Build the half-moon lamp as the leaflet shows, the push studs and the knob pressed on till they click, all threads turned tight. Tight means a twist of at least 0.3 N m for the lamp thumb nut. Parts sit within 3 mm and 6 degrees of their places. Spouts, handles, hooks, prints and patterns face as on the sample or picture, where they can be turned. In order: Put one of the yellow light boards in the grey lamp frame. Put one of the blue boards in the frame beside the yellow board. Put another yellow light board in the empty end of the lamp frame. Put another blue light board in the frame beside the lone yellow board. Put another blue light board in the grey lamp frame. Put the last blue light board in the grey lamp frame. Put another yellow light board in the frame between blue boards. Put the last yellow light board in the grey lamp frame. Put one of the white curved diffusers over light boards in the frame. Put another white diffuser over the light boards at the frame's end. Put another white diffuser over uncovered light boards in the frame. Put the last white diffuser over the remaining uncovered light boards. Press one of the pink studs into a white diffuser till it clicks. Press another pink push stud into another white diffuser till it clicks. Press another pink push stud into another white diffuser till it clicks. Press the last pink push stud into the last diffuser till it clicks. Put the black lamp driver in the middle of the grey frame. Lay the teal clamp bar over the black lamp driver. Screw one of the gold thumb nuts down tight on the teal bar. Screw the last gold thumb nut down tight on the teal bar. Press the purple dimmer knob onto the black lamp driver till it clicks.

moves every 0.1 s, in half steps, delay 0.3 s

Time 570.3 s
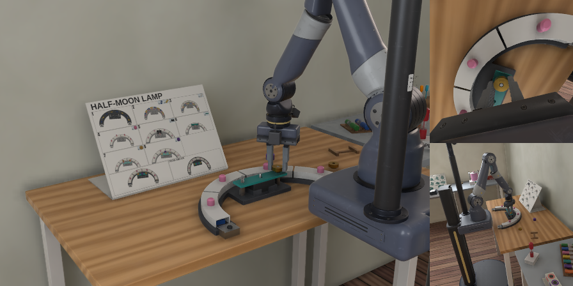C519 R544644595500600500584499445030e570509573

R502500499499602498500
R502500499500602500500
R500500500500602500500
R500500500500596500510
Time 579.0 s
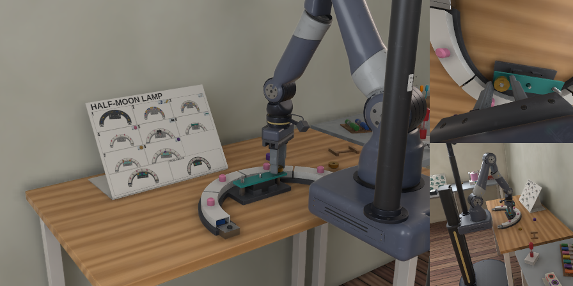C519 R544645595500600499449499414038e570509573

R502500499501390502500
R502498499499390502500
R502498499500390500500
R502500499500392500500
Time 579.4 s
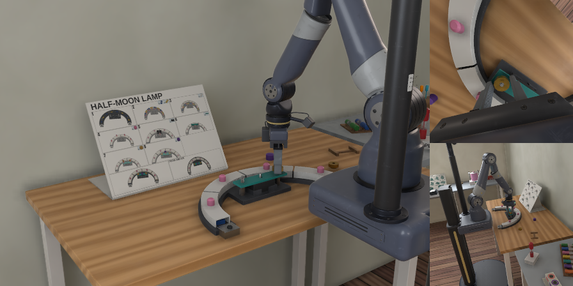C519 R544645595501600499512499401038e570509573

R502500499500392500500
R500500500501392502500
R500498500501390502500
R502498499500390500500
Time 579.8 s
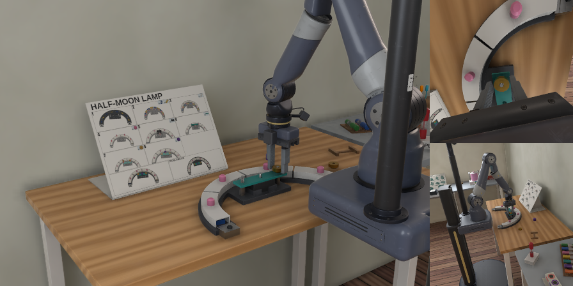C519 R544645595501600499581499442038e570509573

R502500499500390500500
R502500499500390500500
R502500499500390500500
R502498499500390500500
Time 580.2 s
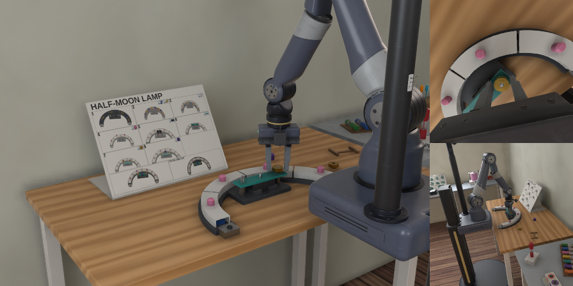C519 R544645595500600500598500521038e570509573

R500498500500392500500
R500500500500390500500
R502500499498392501500
R502498499499392502500
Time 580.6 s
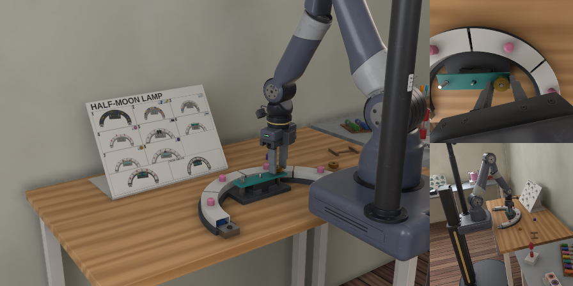C519 R544645595500600500550500587038e570509573

R502498499501390502500
R502500499502390501500
R502500499500390500500
R502500499500392500500
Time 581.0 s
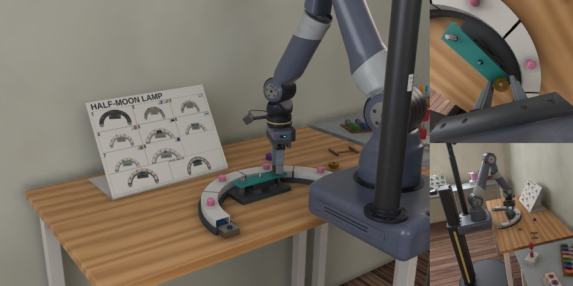C519 R544645595499600499470501595038e571509573

R500500500501392502500
R502498499501390502500
R502498499500390500500
R502500499500390500500
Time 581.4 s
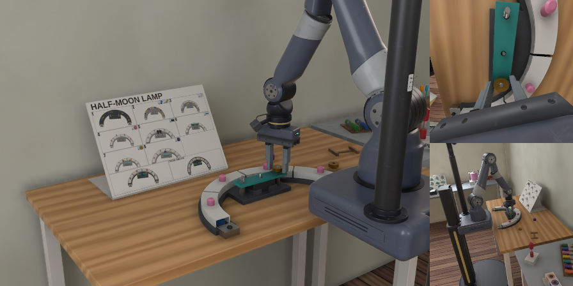C519 R544645595499600499409500542038e570509573

R502500499500398500500
R502498499501436502500
R500498500501478502500
hold
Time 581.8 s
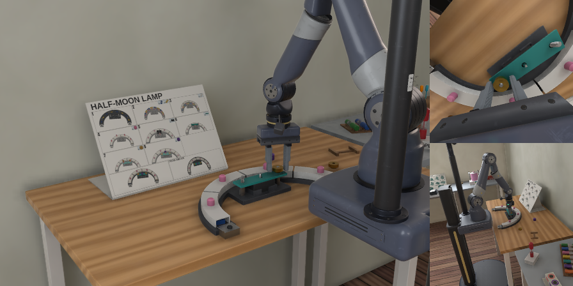C519 R544645595500600498408500461038e570509573

R502500501500500500485
hold
hold
hold
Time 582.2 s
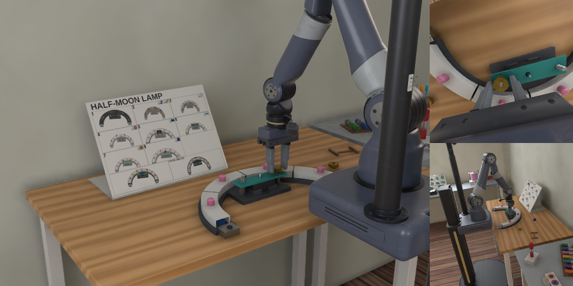C519 R544645595500600499417499444038e570509573

hold
hold
R500500500500544500490
R500500500500588500500
R500500500500602500500
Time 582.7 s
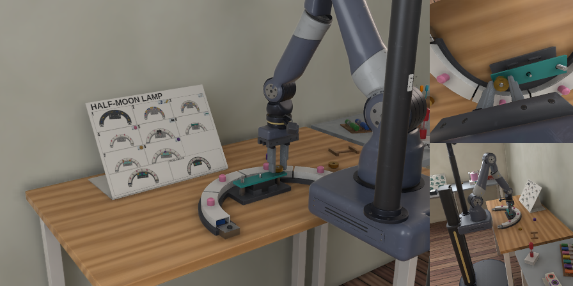C519 R544645595500600499417499444031e570509573

R500500500499602498500
R500500500499604498500
R500500500499602498500
R500500500499602498500
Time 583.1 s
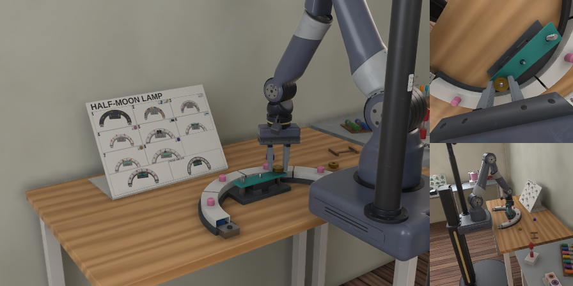C519 R544645595499600499401499513031e570509573

R500500500499602498500
R500500500498604499500
R500500500498602501500
R500500500498604501500
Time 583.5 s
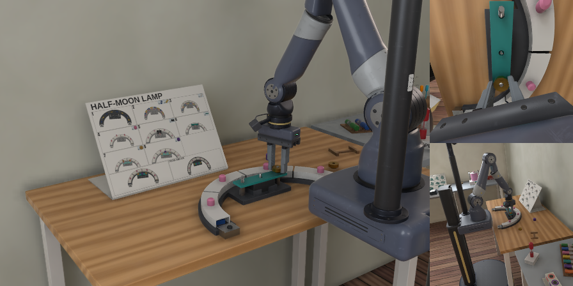C519 R544645595499600500438500578031e570509573

R500500500498602501500
R500500500498602501500
R500500500498602501500
R500500500498602501500
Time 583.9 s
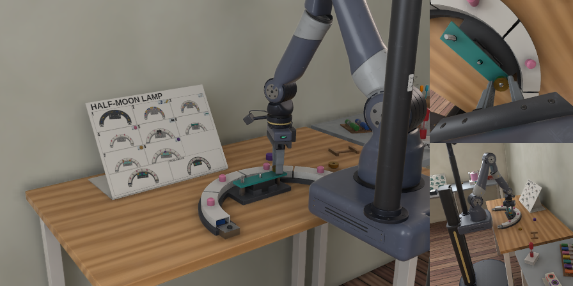C519 R544645595499600500511500599031e570509573

R500500500498604501500
R500500500498604501500
R500500500500602500500
R500500500500602500500
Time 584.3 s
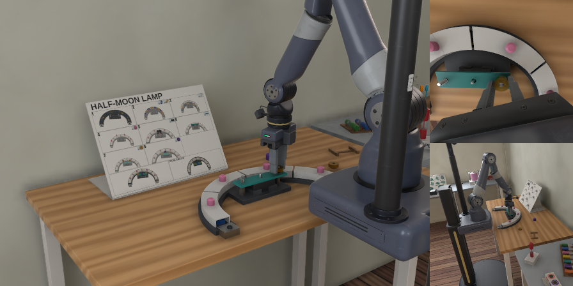C519 R544645595500600500578500563031e570509573

R500500500500602500500
R500500500500604500500
R500500500500602500500
R500500500499602498500
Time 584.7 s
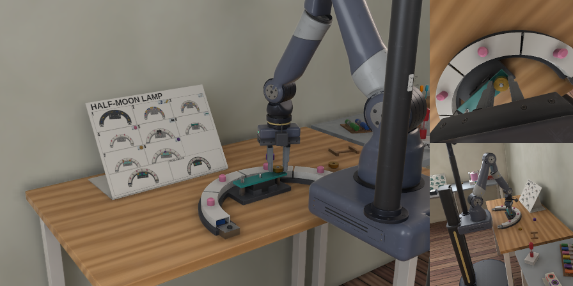C519 R544645595500600500600500490031e570509573

R500500500499602498500
R500500500498602501500
R500500500498604501500
R500500500499604498500
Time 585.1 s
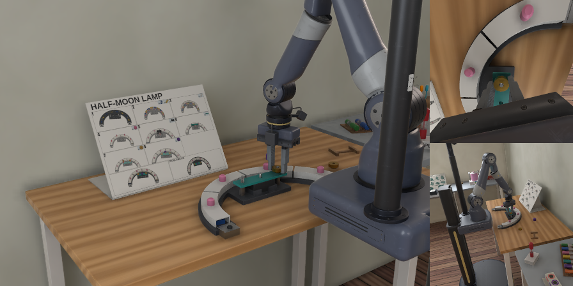C519 R544645595500600500565500424031e570509573

R500500500499604498500
R500500500498602501500
R500500500500596500510
R500500500500560500507
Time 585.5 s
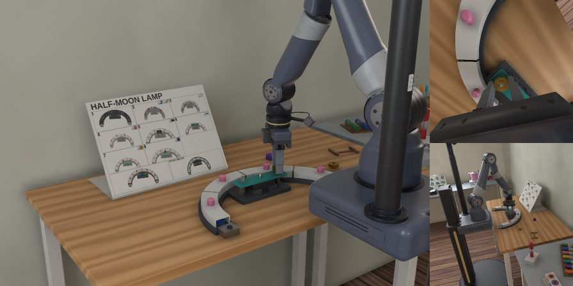C519 R544645595501600499492499400031e570509573

hold
hold
hold
hold
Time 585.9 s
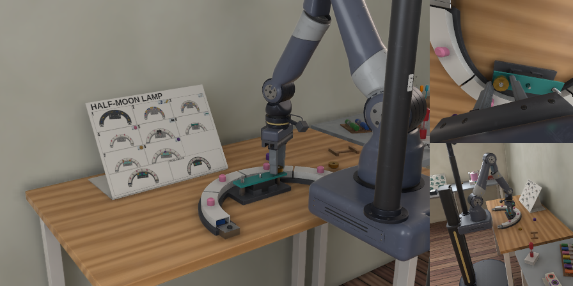C519 R544645595501600499448499414038e570509573

R504498499501458502500
R504498499499414502500
R502498499498398501500
R500500500500396500500
R502500499500396500500
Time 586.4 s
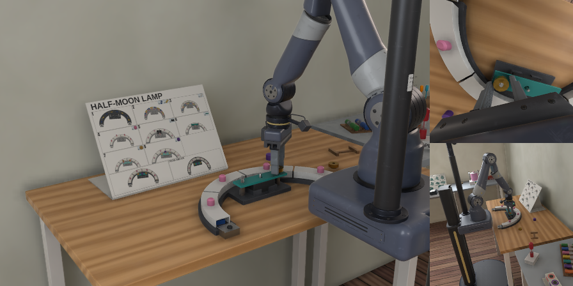C519 R544645595500600499477499403038e570509573

R502500499500396500500
R502498499499398502500
R502498499499398502500
R502500499500398500500
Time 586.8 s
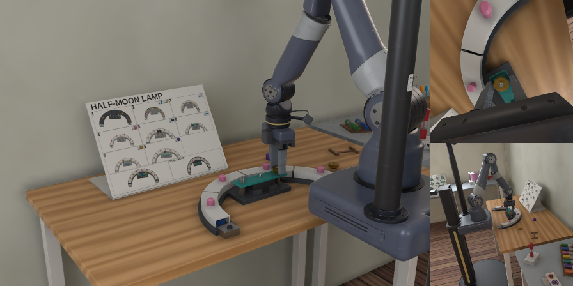C519 R544645595501600499553499416038e570509573

R502500499500398500500
R502500499498396501500
R502498499498398501500
R500498500501396502500
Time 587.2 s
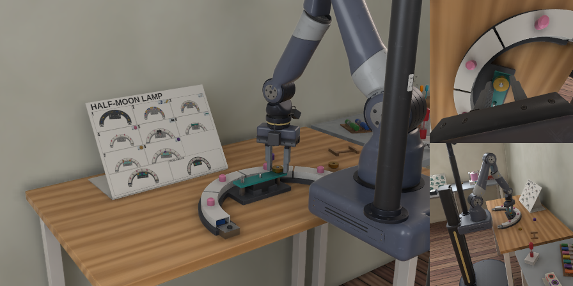C519 R544645595501600499597499477038e570509573

R501498502501398502500
R502500499500398500500
R502500499500398500500
R502500499498398501500
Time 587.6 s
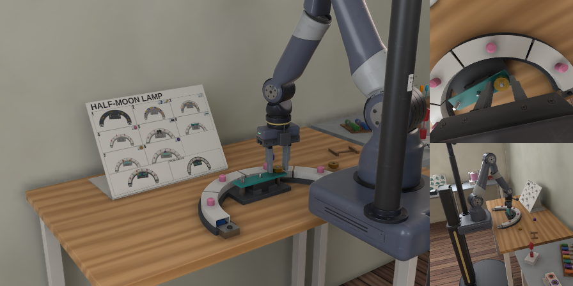C519 R544645595501600500585500552038e570509573

R502498499498396501500
R502500499500398500500
R502500499501398502500
R502500499501398502500
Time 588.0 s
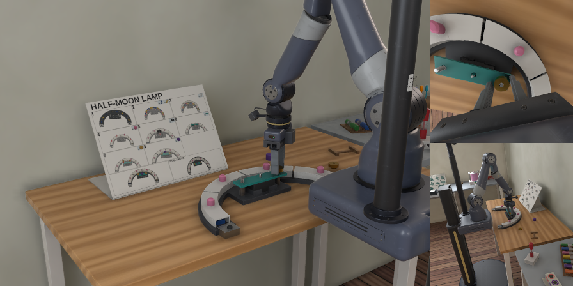C519 R544645595501600499524501597038e570509573

R502498501500400500500
R502498499500398500500
R502498499498396501500
R502500499498400501500
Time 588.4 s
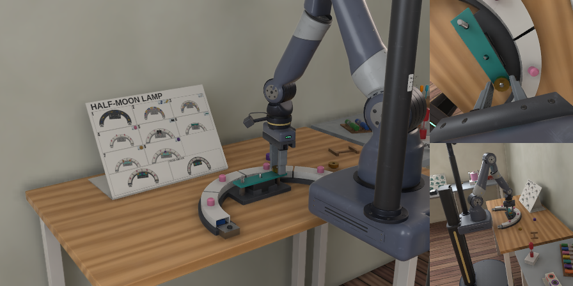C519 R544645595500600500450500586038e570509573

R500500500501398502500
R502500499501398502500
R502498499500398500500
R502498501500398500500
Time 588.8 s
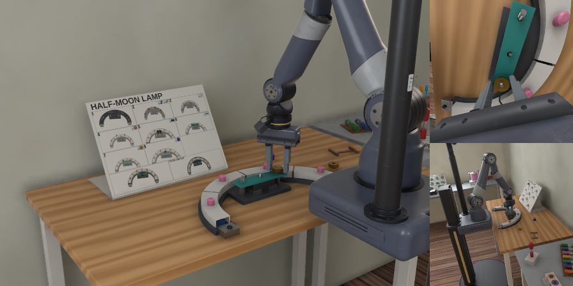C519 R544645595500600499403500525038e570509573

R502500499500406500500
R502500499500440500500
hold
hold
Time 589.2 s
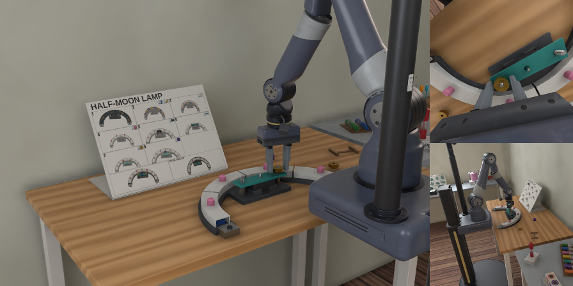C519 R544645595500600499412500452038e570509573

R502498499499500502485
hold
R502500499500500500500
hold
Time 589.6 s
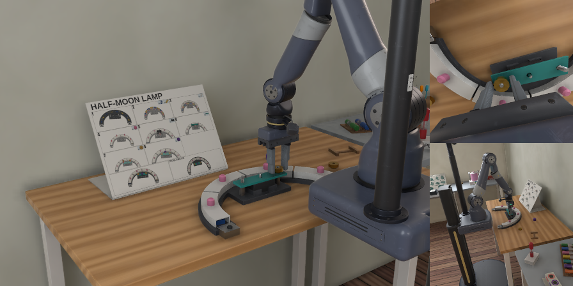C519 R544645595500600499417499444036e570509573

hold
R502500499500500500493
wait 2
R502500499499544498500
R502500499499588498500
R502500501501604498500
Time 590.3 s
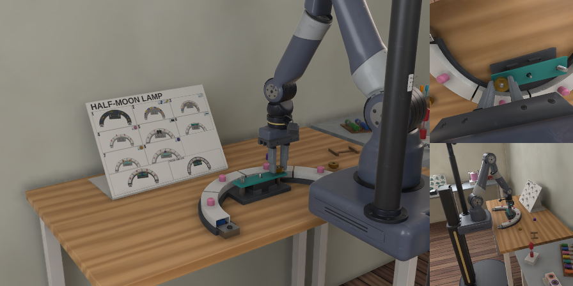C519 R544645595500600499417499444029e570509573

R502500501501604498500
R502500501499604498500
R502500501499602498500
R502500501499604498500
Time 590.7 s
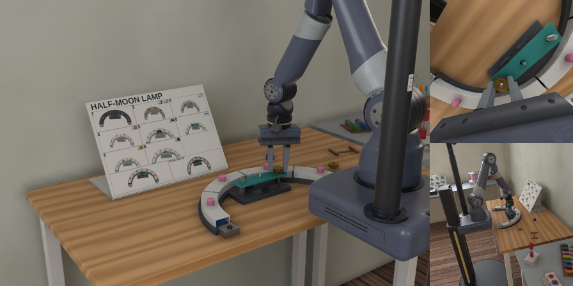C519 R544645595499600499401499513029e570509573

R504500501499598498500
R502500499500460500500
hold
hold
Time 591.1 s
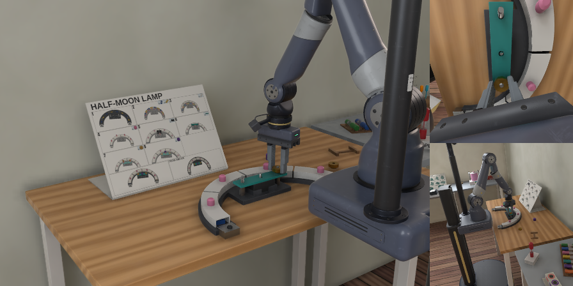C519 R544645595499600500436500577030e570509573

hold
hold
R502500499500518500500
R502500499500534500500
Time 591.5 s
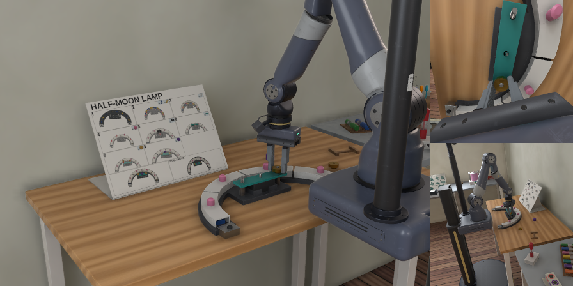C519 R544645595499600499415500552029e570509573

R502500499500528500500
R502500499500514500500
hold
hold
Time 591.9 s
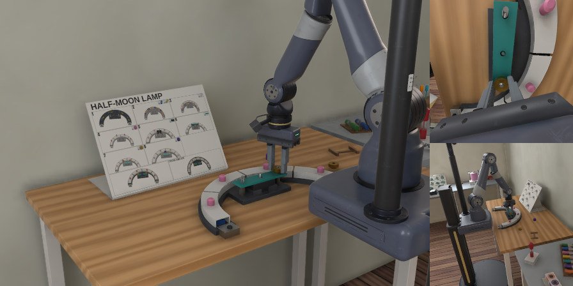C519 R544645595499600500422500563029e570509573

R502498499500504500510
R502498499500504500509
hold
hold
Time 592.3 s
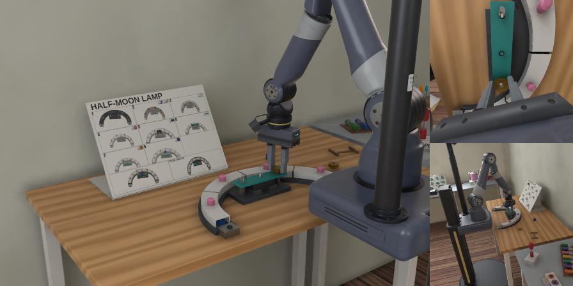C519 R544645595499600500423500564030e570509573

hold
hold
R502484499
R505468503501500502511
R526458518
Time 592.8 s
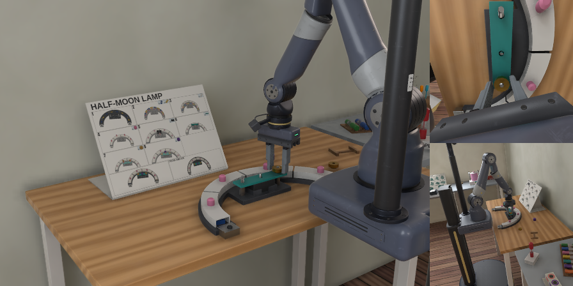C519 R544645595499600500424500565038e570509573

R549456536
R568468552
R578486559
R583496562
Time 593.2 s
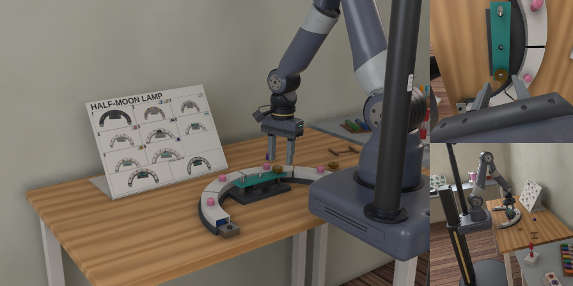C519 R550636599498600500424499565049e579504569

R584498564501500498500
R586500566
R586504564
R586512566
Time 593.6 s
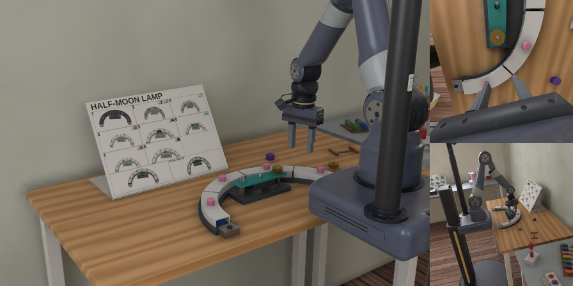C519 R567634613498600500424499565049e588504574

R581524563
R571544553
R552556540
R531554523
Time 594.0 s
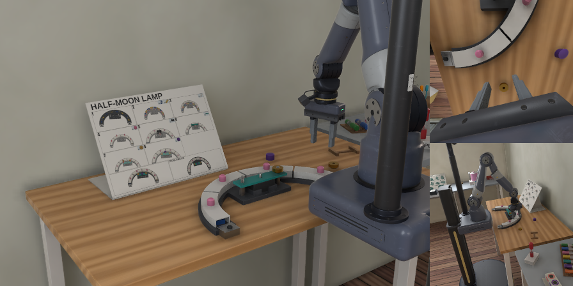C519 R585637627499600500424499565049e596507584

R513540509
R502522501
hold
hold
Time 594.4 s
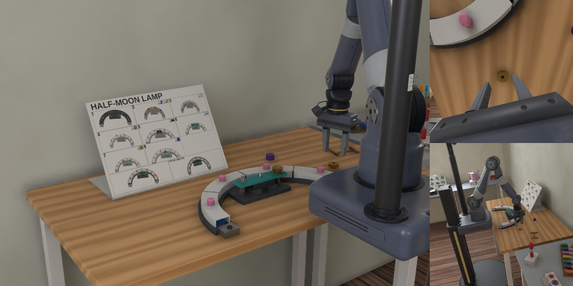C519 R593648633499600500424499565049e599514595

hold
hold
hold
R499498498
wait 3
R501506502
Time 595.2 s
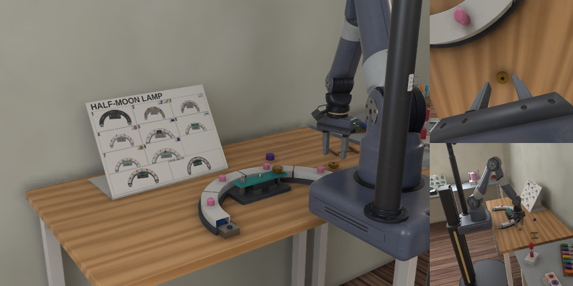C519 R593649633499600500424499565049e598514596

R502514506
R501526504
R501536502
R500532500
R500522500
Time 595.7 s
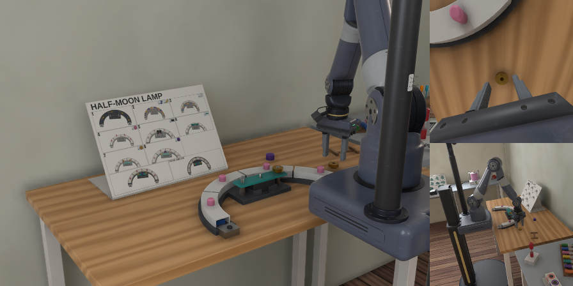C519 R593652633499600500424499565049e598516599

R499510498
hold
hold
R502500499500500500474
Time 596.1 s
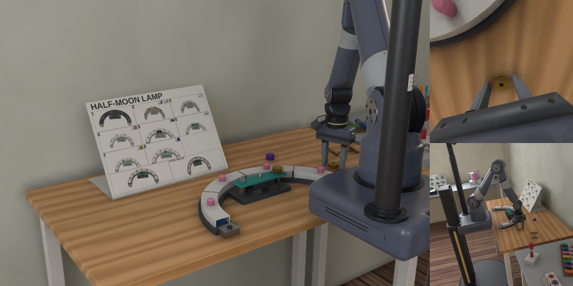C519 R593657634499600500424499565049e598520603

hold
hold
hold
hold
hold
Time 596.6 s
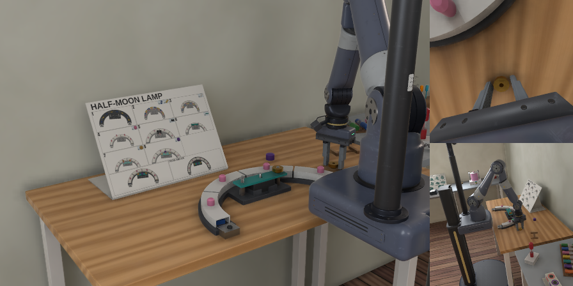C519 R593657634499600500424499565032e598520603

hold
R499498498500500500490
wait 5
R502484499
R500462500500496500500
R494434493500482500500
R484414486500468500500
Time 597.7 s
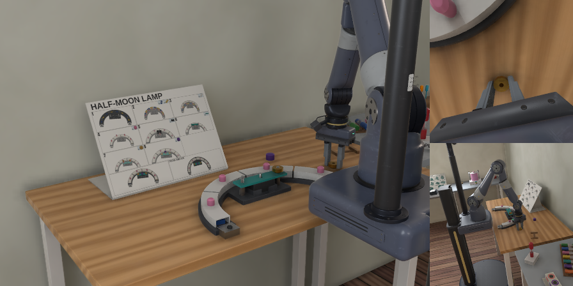C519 R593657633499600500424500565031e598519602

R459412470500456500500
R435424451498450499500
R417450440498450499500
R409474434500448500500
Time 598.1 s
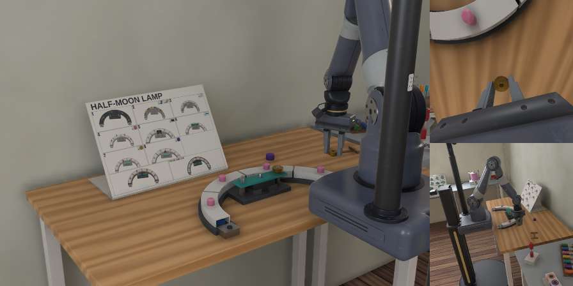C519 R590642631499600500414499551031e597509587

R402490429501446502500
R401498426499448502500
R401502427499450502500
R399500428499448502500
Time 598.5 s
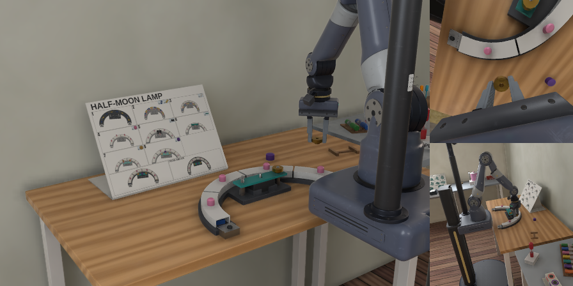C519 R571632618501600500401501514031e589503574

R399500428498448501500
R402500429498448501500
R402502429499448502500
R404506431499448502500
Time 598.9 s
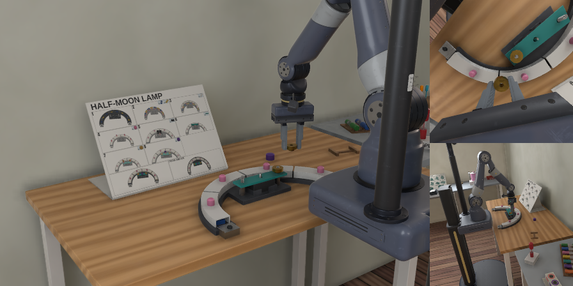C519 R550632602501600500403501475031e580503567

R409514434499452502500
R420522443498458501500
R446526463500470500500
R472526481501482502500
